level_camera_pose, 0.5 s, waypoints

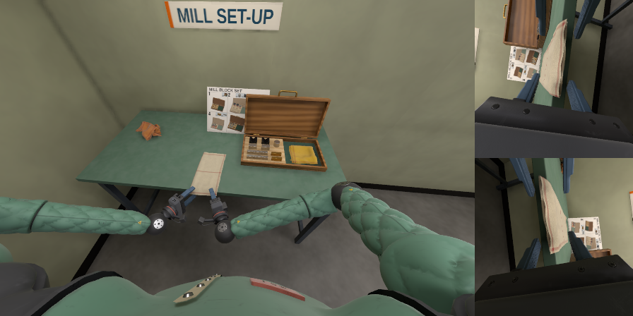R -125 722 407, -37 17 91, -7 -98 16, 55. L -227 721 417, 55 17 82, -9 99 -14, 55. Base. Head 3 47. Camera 1586, 0 74 68, 100 0 0
R469680352463517591493402516055 L443680354555517582491599486055 B500500500 E500500

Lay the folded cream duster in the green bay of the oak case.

R468680353463518591493402516055 L444680356 E501499
